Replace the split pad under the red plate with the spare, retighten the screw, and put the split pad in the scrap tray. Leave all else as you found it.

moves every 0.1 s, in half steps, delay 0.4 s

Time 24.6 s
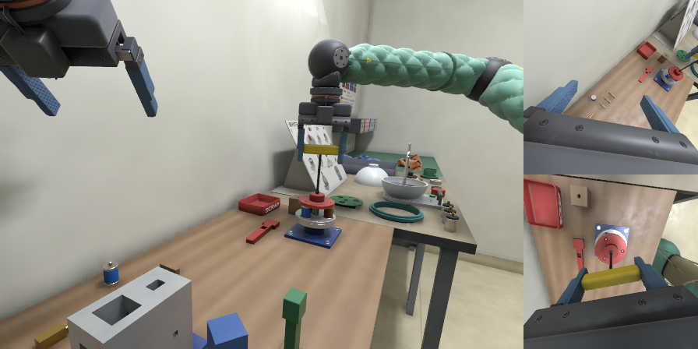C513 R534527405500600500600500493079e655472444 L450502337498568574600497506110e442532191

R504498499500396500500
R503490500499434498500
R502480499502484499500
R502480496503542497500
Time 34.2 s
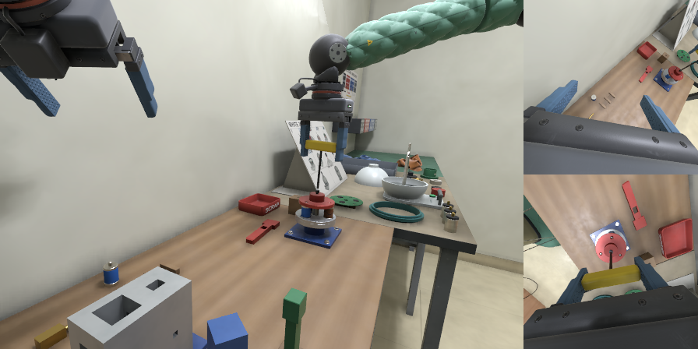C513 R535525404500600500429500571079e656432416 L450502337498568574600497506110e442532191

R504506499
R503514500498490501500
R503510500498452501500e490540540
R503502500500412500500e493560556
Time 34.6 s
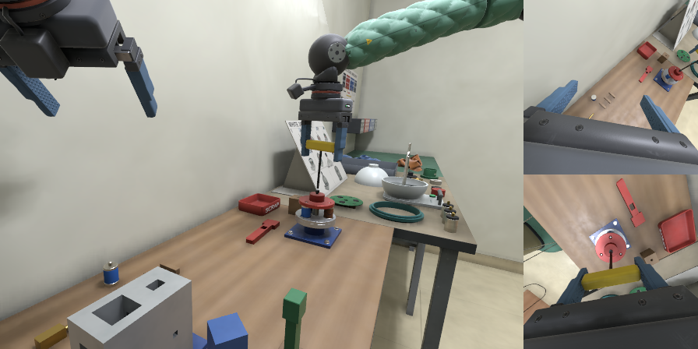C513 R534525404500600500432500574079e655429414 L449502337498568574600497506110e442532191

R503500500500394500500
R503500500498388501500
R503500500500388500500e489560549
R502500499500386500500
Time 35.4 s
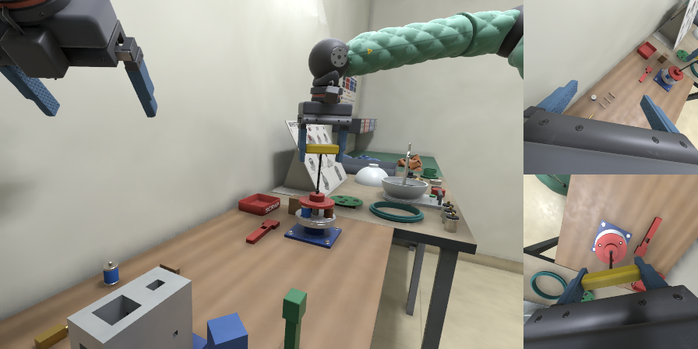C513 R534527405500600500403500477079e657446428 L450502337498568574600497506110e442532191

R503500497502390499500
R503500497502386499500e483536523
R504500499502388499500
R503500500500386497500
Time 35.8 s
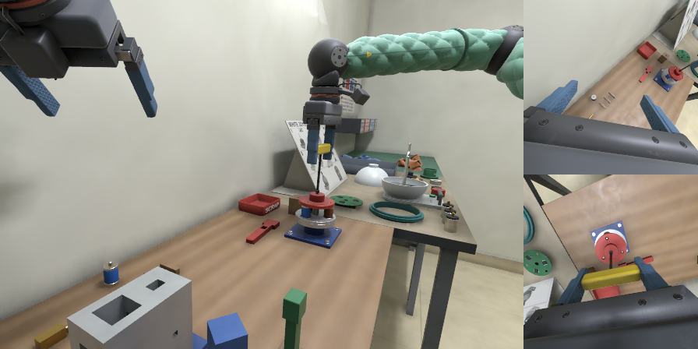C513 R534527405500600499451499413079e657455434 L450502337498568574600497506110e442532191

R503500500500386497500e479528518
R502500499502388499500
R502500499502388499500e482528516
R503500497502386499500
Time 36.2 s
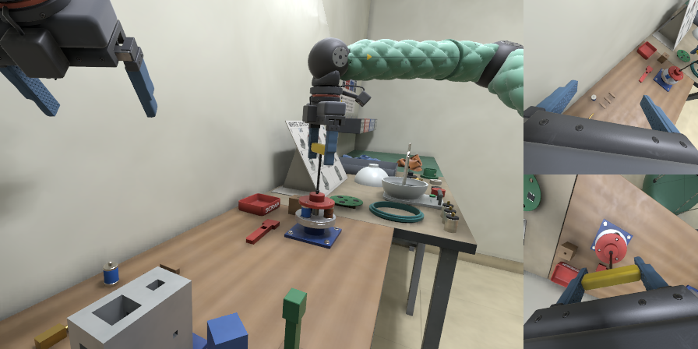C513 R534527405500600500532500405079e656463439 L450502337498568574600497506110e442532191

R504500499502386499500
R504500499502388499500e485524513
R503500500502388499500
R502500499502388499500e481522511
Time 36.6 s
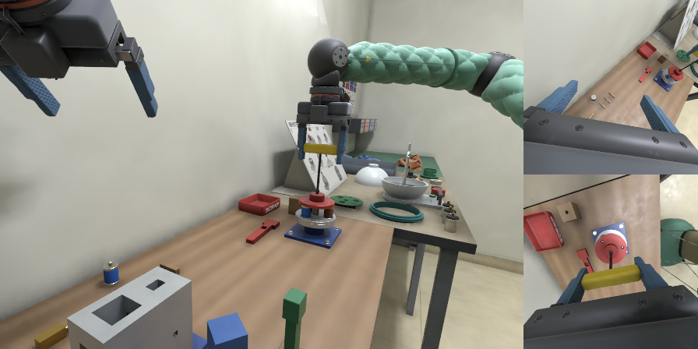C513 R534527405500600500592500460079e655469442 L450502337498568574600497506110e442532191

R503500497502386499500
R504500499502388499500e485522510
R504500499502388499500
R502498499502396499500e484518509
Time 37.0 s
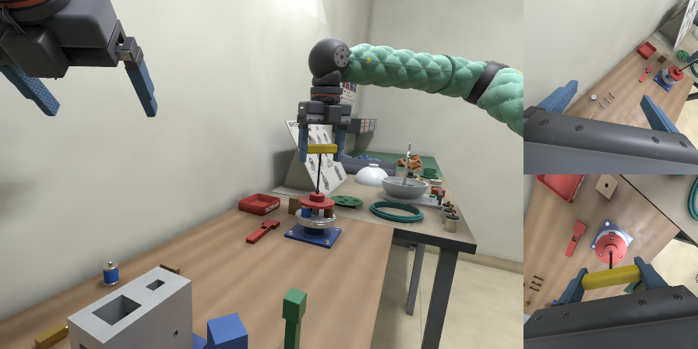C513 R534527405499600500591501541079e655474444 L450502337498568574600497506110e442532191

R502488499502434499500
R502480499502484499500
R502482499502542499500
R502490496502586499500e488482495
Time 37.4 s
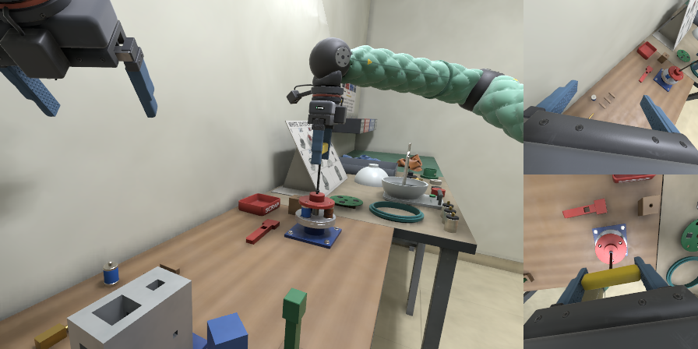C513 R534527405499600500531500595079e654479446 L450502337498568574600497506110e442532191

R500494497500604500500e490482495
R500498497500606500500
R500496497500608500500e493478492
R502496499500610500500
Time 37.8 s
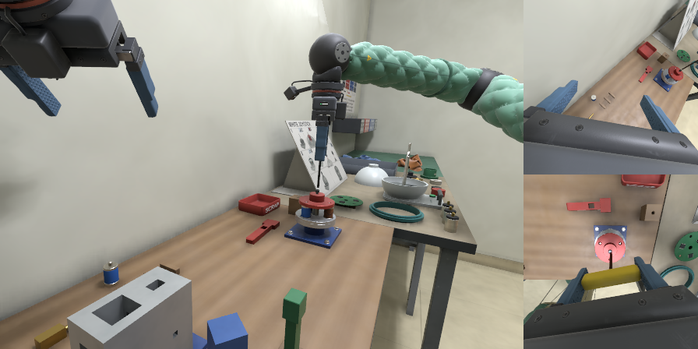C513 R535524405500600500535500594079e654478446 L450502338498568574600497506110e442532191

R502498499501608502500e492480491
R500496497501610502500
R500496497500610500500e489476491
R502496499500608500500
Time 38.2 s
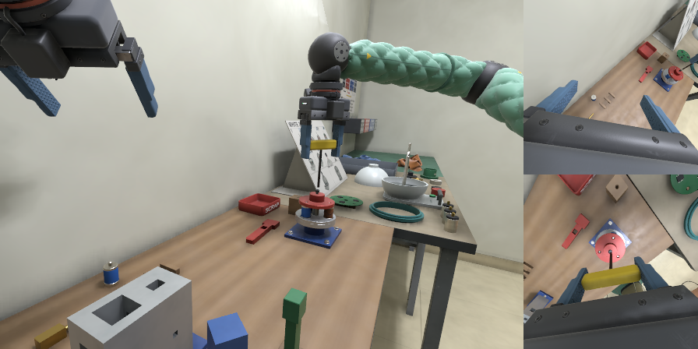C513 R534524405500600500592499539079e654474444 L450502337498568574600497506110e442532191

R502498499500610500500e491476489
R502496499501608502500
R502496499500610500500e491472487
R503496497500610500500
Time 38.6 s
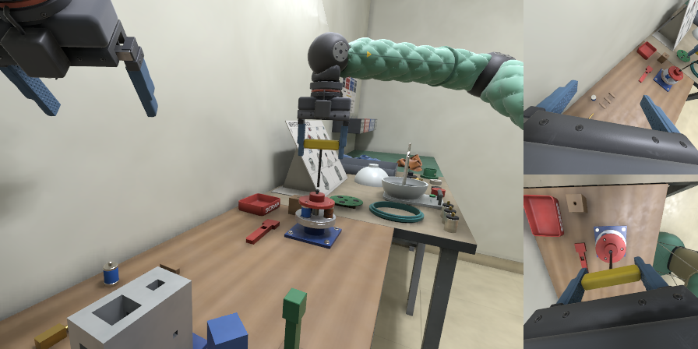C513 R534524405501600500592500460079e655469442 L450502337498568574600497506110e442532191

R503496497500610500500e491468484
R500496497500610500500
R502498499502608499500e489464481
R502496499502610499500
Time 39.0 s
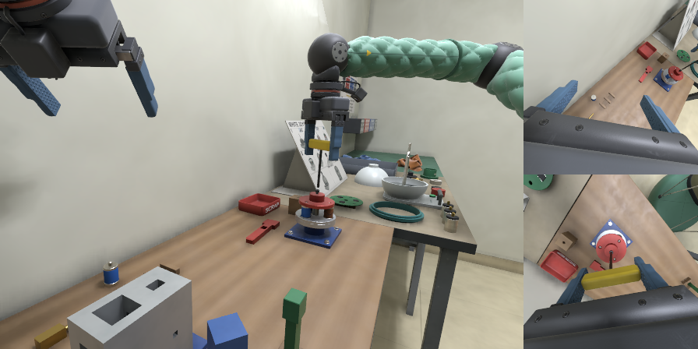C513 R534525405501600500535499406079e656464439 L450502337498568574600497506110e442532191

R503496497500608500500e489462478
R502496496501608502500
R502498496500610500500e486456472
R502496496500610500500
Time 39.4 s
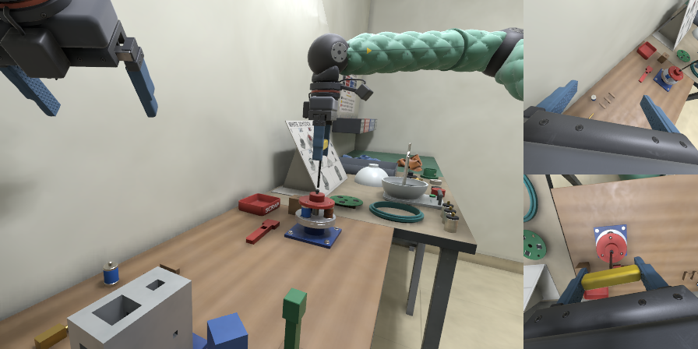C513 R535525405501600499455500411079e657457435 L450502337498568574600497506110e442532191

R502496499500610500500e484450463
R502496499502610499500
R500496497502610499500e478444456
R502496496500602500500
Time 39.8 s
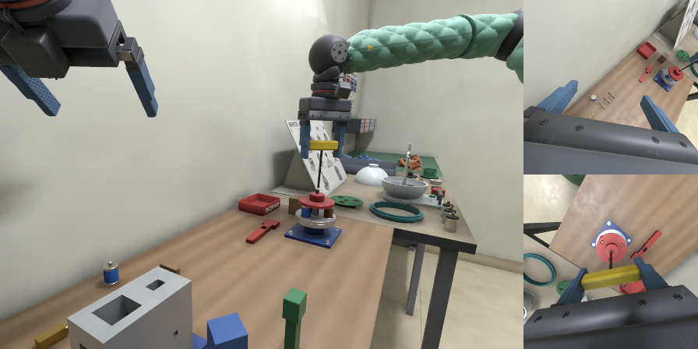C513 R535525405500600499404500471079e657448429 L450502337498568574600497506110e442532191

R503496497500564500500
R502496499500522500500
R502498499500504500500
hold
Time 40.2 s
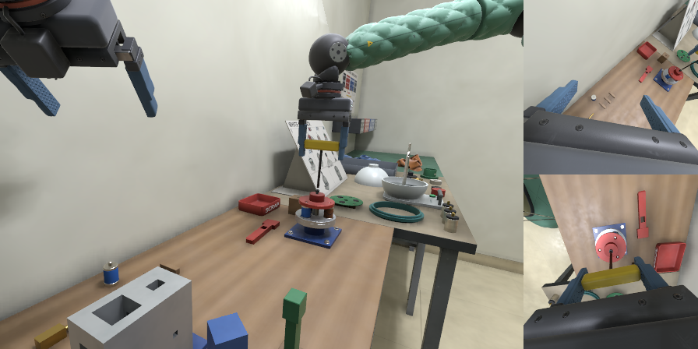C513 R535525405500600500413500550079e657436420 L450502337498568574600497506110e442532191

hold
R502506499e482512516
R502514499502492499500e481524527
R502512499502454499500e484540540
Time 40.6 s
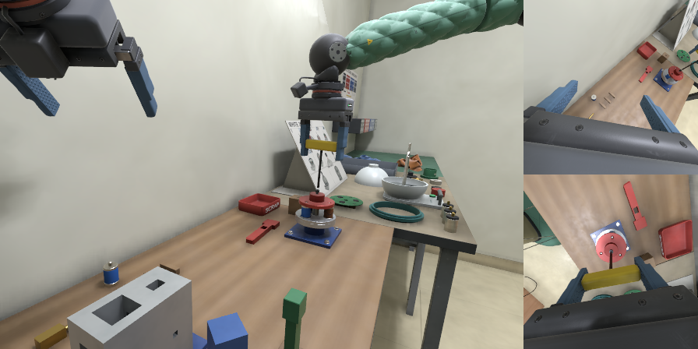C513 R535525405500600499424500565079e656432416 L450502337498568574600497506110e442532191

R503504500500414500500e492554549
R503500500500394500500
R503500500500388500500e490558546
R502500499500390500500
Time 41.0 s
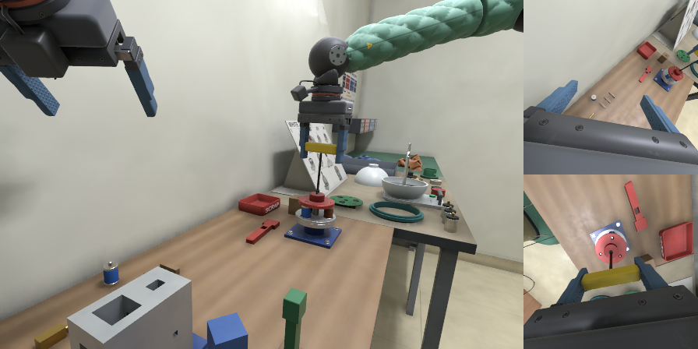C513 R534527404500600500420500560079e655434418 L450502337498567574600497506110e442532191

R500500500500388500500
R500500500500388500500e485546534
R502500499500390500500
R502500499500390500500e485542529
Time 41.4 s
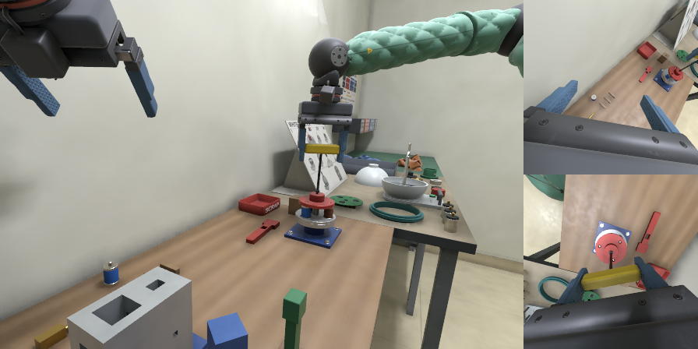C513 R534527405500600500401500486079e657445427 L450502337498568574600497506110e442532191

R502500499500388500500
R502500499500388500500e483536523
R502500499500388500500
R500500497500388500500e482532519
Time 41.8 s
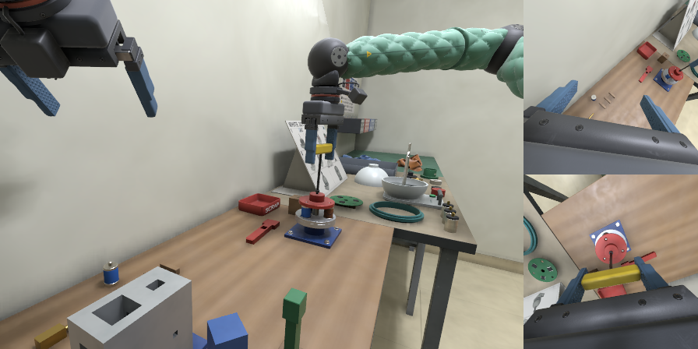C513 R534527405500600500443500418079e657455434 L450502337498568574600497506110e442532191

R500500497500390500500
R502500499500386500500e483530517
R502500499500386500500
R502500496500390500500e483524514
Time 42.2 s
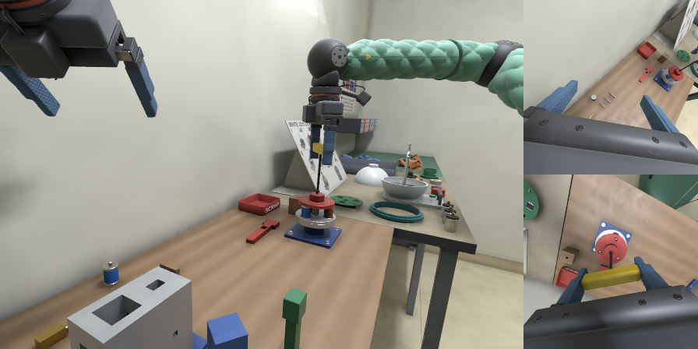C513 R534527405500600499521499402079e656463439 L450502337498568574600497506110e442532191

R502500496500388500500
R503500497500388500500e484524512
R503500497500390500500
R503500497502388499500e481522511
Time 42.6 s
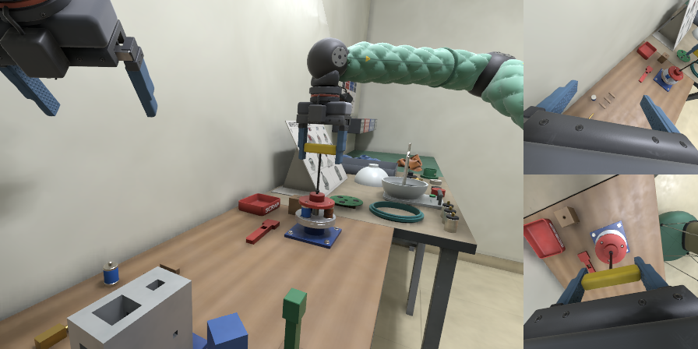C513 R534527405500600500587500451079e655469442 L450502337498568574600497506110e442532191

R503500497502388499500
R502500499500388500500e482522510
R502500499500390500500
R503500497502388499500e484520509
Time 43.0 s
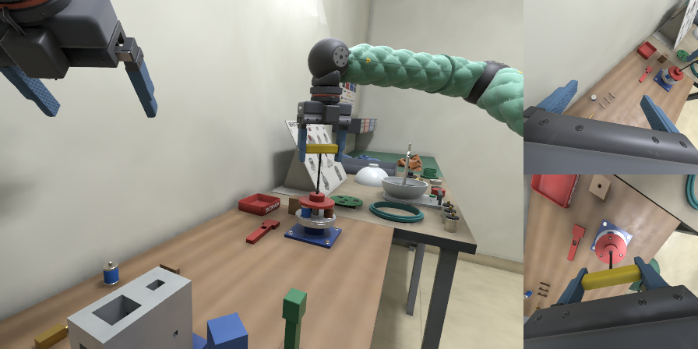C513 R534527405500600500595500530079e655474444 L450502337498568574600497506110e442532191

R503500497502398499500
R502500499502434499500
hold
hold
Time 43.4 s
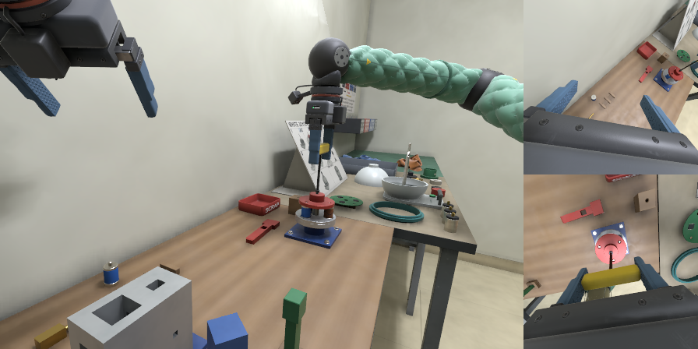C513 R534527405499600500541501591079e654479446 L450502337498568574600497506110e442532191

hold
R502490499502508499500
R502480499502522499500
R502482499502556499500e487488498
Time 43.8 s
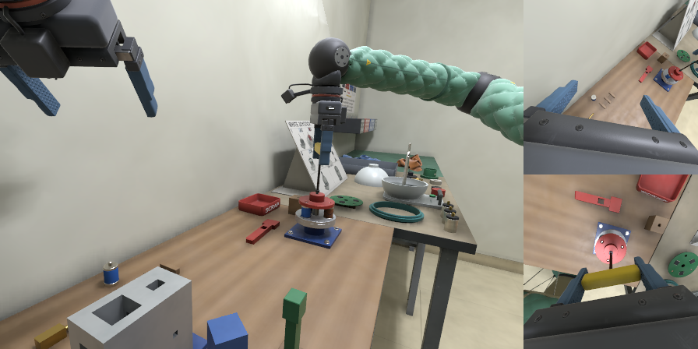C513 R534527405499600500503500600079e653481447 L450502337498568574600497506110e442532191

R502490496502588499500e489484496
R500496497500604500500e492480494
R500496497500604500500
R500496497500602500500e492480494
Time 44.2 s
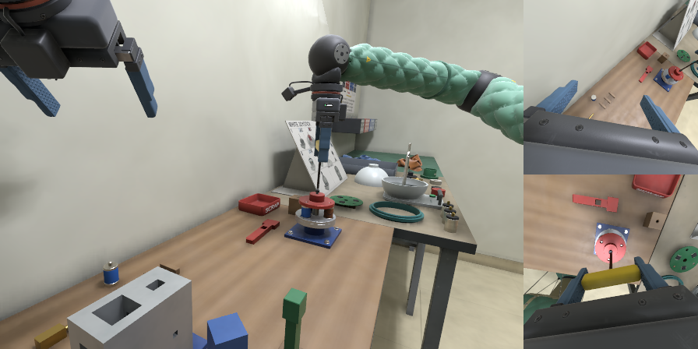C513 R534525405500600500514500599079e653480447 L450502337498568574600497506110e442532191

R500496497500606500500
R500496497501604502500e493482492
R500496497501604502500
R502496499500604500500e492478491
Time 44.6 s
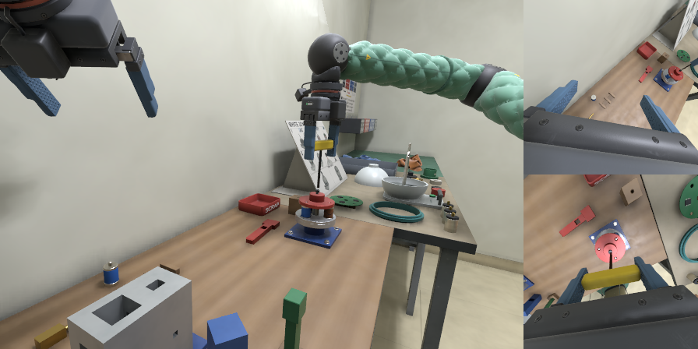C513 R534525405501600500578499562079e654476445 L450502337498568574600497506110e442532191

R502496499500604500500
R500498497500604500500e492478491
R500498497500606500500
R502496499500604500500e492474488
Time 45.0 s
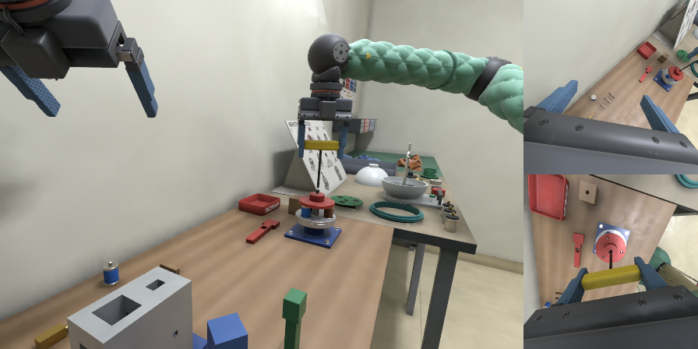C513 R534525405500600500599500488079e655472443 L450502337498568574600497506110e442532191

R502496499501606502500
R503496497500606500500e491472487
R503496497500600500500
R502496499500562500500
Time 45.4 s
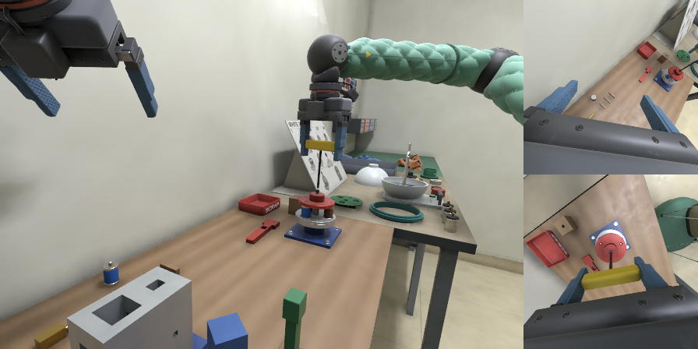C513 R534525405500600499563499422079e655467441 L450502337498568574600497506110e442532191

R502496499502524499500
hold
hold
R500498497
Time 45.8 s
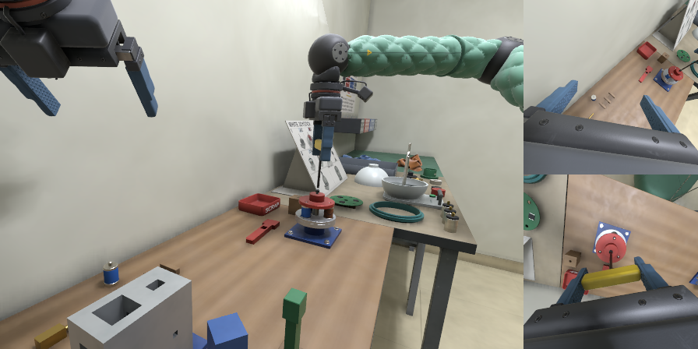C513 R534525405500600499495499400079e657461438 L450502337498568574600497506110e442532191

R500502497500500503500
R502508496
R502512496501492502500e485512507
R500508497500454500500e482520513
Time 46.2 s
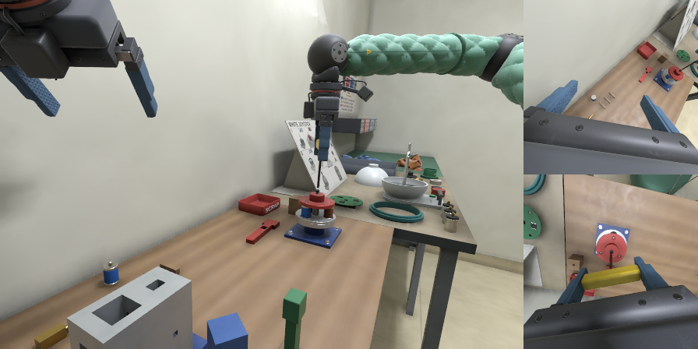C513 R534525405501600500491500400079e656459437 L450502337498568574600497506110e442532191

R500500497500412500500e480528517
R500500497500390500500
R500500497500386500500e483530517
R500500497500386500500
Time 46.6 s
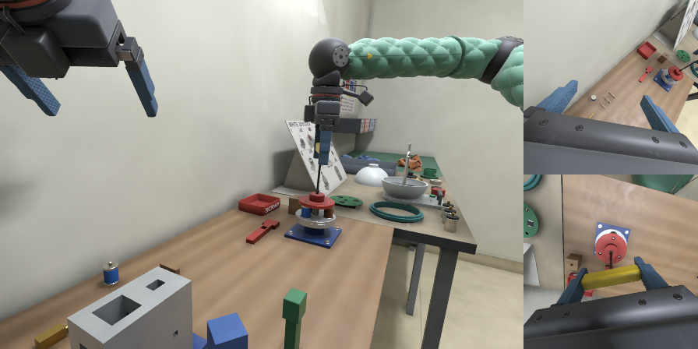C513 R534527405499600500497500400079e657461438 L450502337498568574600497506110e442532191

R500500497500390500500e485528516
R502500496498388501500
R503500497498388501500e485526513
R503500497500388500500
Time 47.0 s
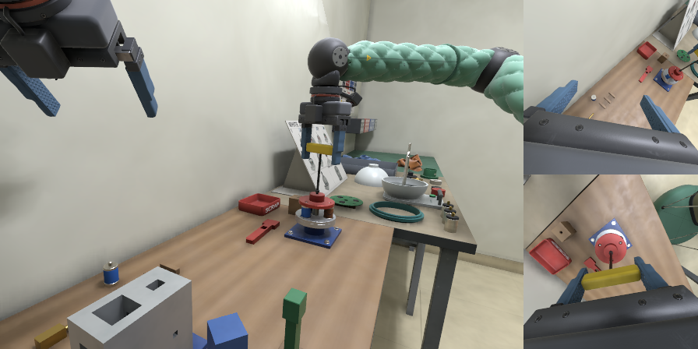C513 R534527405500600500569500427079e655467441 L450502337498568574600497506110e442532191

R502500496500388500500e482524513
R502500496499386498500
R503500497499388498500e482524510
R503500497500388500500
